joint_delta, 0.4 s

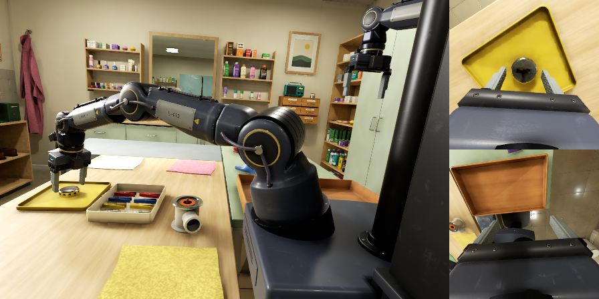R joints -13 11 10 83 -20 94 24, 410 -174 1232, 0 0 -100, 0 -100 0, 110. L joints 58 65 -11 23 1 63 -2, 390 799 860, 10 18 -98, 86 -50 0, 76. Torso joints 564. Base. Camera -385 312 1184, 98 -4 -21, -3 -100 7

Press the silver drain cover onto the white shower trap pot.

L503518501488501494500469 B500500500
